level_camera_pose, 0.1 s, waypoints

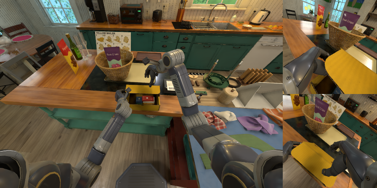R 45 419 470, -23 97 -7, -19 3 98, 73, tips 15 3 124, 24 91 125, 6 91 125, -10 40 67, -21 39 59. L -109 559 491, 37 58 72, 87 6 -50, 1, tips 15 -37 124, 25 -55 126, 7 -52 125, -10 -43 56, -22 -42 51. Base. Head 0 49. Camera 677, 0 76 65, 100 0 0
R511605368477597493481503598073t500500500i500500500m500500500r500500500l500500500 L473640373537558572587506450001t500500500i500500500m500500500r500500500l500500500 B500500500 E500500

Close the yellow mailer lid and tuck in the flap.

R501616368477597491483505598073 L473641373538559571586506449000t497489496i496513495m499503498
